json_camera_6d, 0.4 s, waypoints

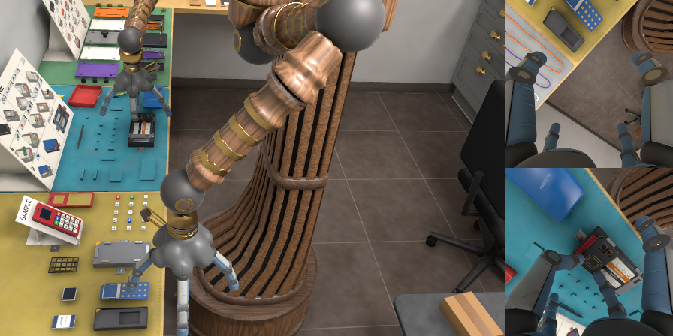R -421 -201 1831, -8 76 64, 10 65 -76, 32, tips 0 -25 179, 116 0 177, 0 26 180, -116 0 177. L -151 257 1103, -8 76 64, -9 -65 75, 195, tips 0 110 179, 110 0 179, 0 -110 179, -110 0 179. Base. Camera 1937, 9 -76 -64
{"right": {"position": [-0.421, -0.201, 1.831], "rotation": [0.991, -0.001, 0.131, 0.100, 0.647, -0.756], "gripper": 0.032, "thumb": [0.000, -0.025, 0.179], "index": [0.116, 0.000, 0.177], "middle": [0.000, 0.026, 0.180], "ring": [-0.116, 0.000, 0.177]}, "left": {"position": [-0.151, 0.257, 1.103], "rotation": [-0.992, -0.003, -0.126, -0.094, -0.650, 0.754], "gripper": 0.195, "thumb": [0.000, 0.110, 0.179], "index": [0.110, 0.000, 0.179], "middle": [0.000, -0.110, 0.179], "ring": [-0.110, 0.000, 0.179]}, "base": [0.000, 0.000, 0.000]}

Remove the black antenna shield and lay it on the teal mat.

{"right": {"position": [-0.419, -0.223, 1.812], "rotation": [0.991, -0.001, 0.131, 0.100, 0.647, -0.756], "gripper": 0.017, "thumb": [0.000, -0.009, 0.170], "index": [0.116, 0.000, 0.177], "middle": [0.000, 0.001, 0.166], "ring": [-0.115, 0.000, 0.178]}, "left": {"position": [-0.151, 0.257, 1.103], "rotation": [-0.992, -0.003, -0.127, -0.095, -0.649, 0.755], "gripper": 0.195, "thumb": [0.000, 0.110, 0.179], "index": [0.110, 0.000, 0.179], "middle": [0.000, -0.110, 0.179], "ring": [-0.110, 0.000, 0.179]}, "base": [0.000, 0.000, 0.000]}
